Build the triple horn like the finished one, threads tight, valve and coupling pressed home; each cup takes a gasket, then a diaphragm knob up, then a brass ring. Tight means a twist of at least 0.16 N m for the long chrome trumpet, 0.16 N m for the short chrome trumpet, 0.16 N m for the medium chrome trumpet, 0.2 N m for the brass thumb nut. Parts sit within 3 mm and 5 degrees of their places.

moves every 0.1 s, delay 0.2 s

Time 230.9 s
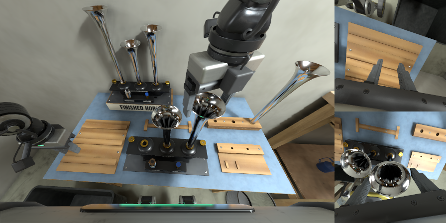C552 R522558297500600500590500544092e592492286 L407613288500600500400500497036e369536231 E500552

R500500500500447500500e501512507
R500500500500447500500
R500500500500458500500
R500500500500478500500
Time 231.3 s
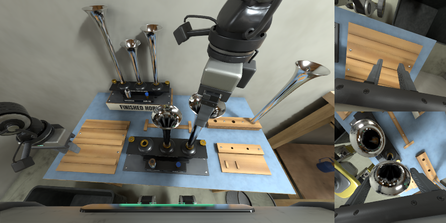C552 R521558297500600500532500595092e593498290 L407612288500600500400500497036e369536231 E500552

R500500500500494500497
hold
R500501500500501500497
hold
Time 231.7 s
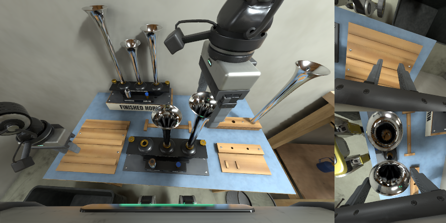C552 R522558297500600500494500600089e593501291 L407612288500600500400500497036e369536231 E500552

R500500500500500500497
hold
R500500500500500500497
hold
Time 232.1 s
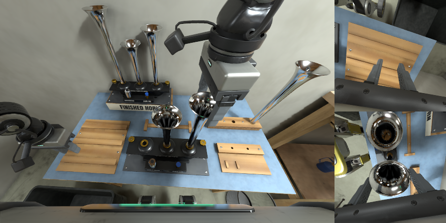C552 R522558297500600500494500600083e594501291 L407612288500600500400500497036e369536231 E500552

R500500500500500500497
hold
R500500500500500500497
hold
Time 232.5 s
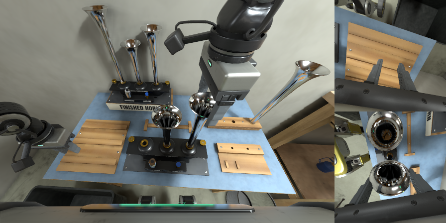C552 R522558297500600500494500600080e594501291 L407612288500600500400500497036e369536231 E500552

R500500500500513500500
R500500500500535500500e498490495
R500500500500551500500
R500500501500557500500e497484491
R500500501500558500500
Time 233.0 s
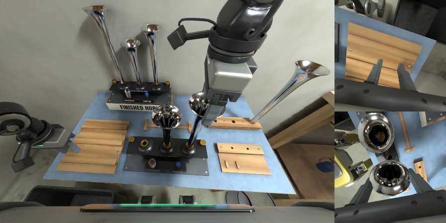C552 R522558297500600500527500596079e593500290 L407612289500600500400500497036e369536231 E500552

R500500501500558500500
R500500501500558500500e496484490
R500500501500558500500
R500500501500558500500
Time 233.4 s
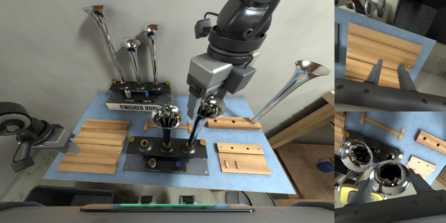C551 R522558297500600500590500544079e592493287 L407612289500600500400500497036e369536231 E500552

R500500501500558500500e493483489
R501501501500558500500
R501501501500558500500
R501501501500546500500
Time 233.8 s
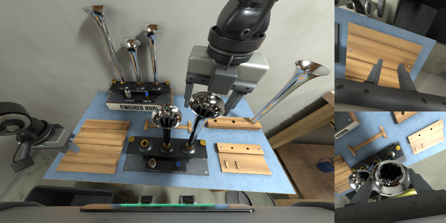C551 R521558297500600500593500462079e590487282 L407612289500600500400500497036e369536231 E500552

R501500501500524499500
R501500501500509500497
hold
R500500500
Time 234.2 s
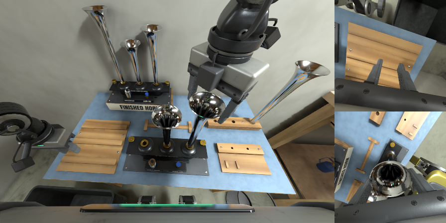C552 R521558297500600500563500423083e588482279 L407612288500600500400500497036e369536231 E500552

hold
hold
R500500500500502500513
hold
hold
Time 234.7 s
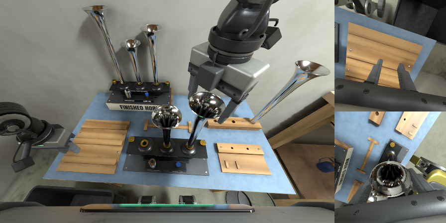C552 R522558297500600500562500422095e588482279 L407612288500600500400500497036e369536231 E500552

hold
R500494500
R500483500
R509475504500493500500
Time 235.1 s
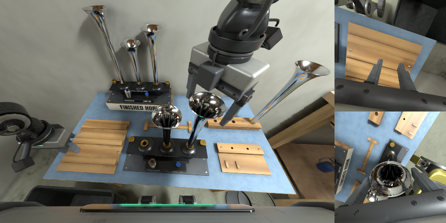C552 R522558297500600500561500421096e588482278 L407612288500600500400500497036e369536231 E500552

R525474510500480500500e524508488
R541480516500468500500
R552488521500459500500
R557494523500454499500
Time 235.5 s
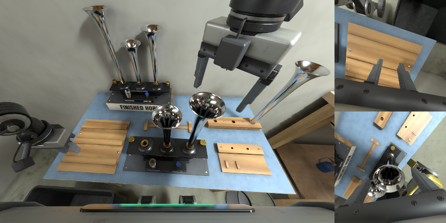C552 R528548300500600500575500434096e593483275 L407613288500600500400500497036e369536231 E500552

R559496524500453499500
R559496523500453499503e529531484
R559496523500453500500e523527484
R559496524500453500500e518523487
